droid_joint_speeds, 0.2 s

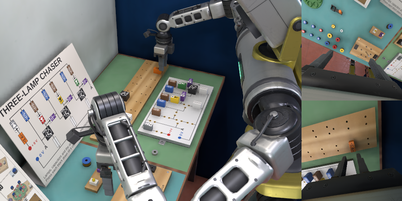R joints 17 80 -38 81 84 -69 11, 348 -545 825, 0 1 -100, -25 -97 -1, 30. L joints 65 46 -55 112 80 -111 59, 408 206 1007, 0 0 -100, 0 -100 0, 110. Torso joints 443. Base. Camera 256 757 1704, 8 -77 -64, -99 -12 1

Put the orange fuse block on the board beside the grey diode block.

[0.34, -0.38, 0.05, -0.51, -0.24, -0.29, -0.28, 0.73, 0.00, 0.00, 0.00, 0.00, 0.00, 0.00, 0.00, 0.00, 0.000, 0.000, 0.000, 0.00]
